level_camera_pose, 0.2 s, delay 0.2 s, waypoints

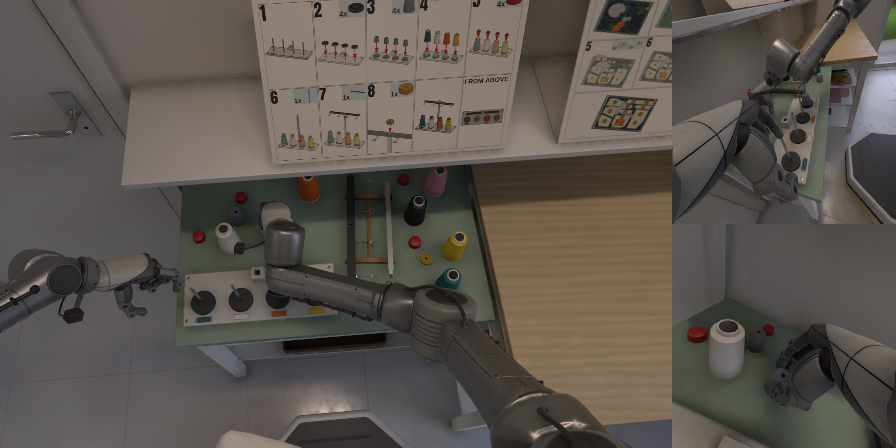R -169 1114 478, -20 98 -1, -8 0 100, 31, tips 15 27 134, 26 74 136, 7 74 135, -11 44 71. L -352 981 276, 22 94 -26, -77 0 -64, 39, tips 13 -13 128, 16 -89 129, 7 -47 80, -11 -44 71. Base. Camera 1884, 0 91 41, 100 0 0
R458779369480598499492500600031t500500500i500500500m500500500r500500500 L412745319522594474423500436039t500500500i500500500m500500500r500500500 B500500500

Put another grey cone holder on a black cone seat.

R458779369479598498492500600011t501509500i500493500m500495500r500500499 L412745319522594473423500436039t501500500i500501500 B500500499
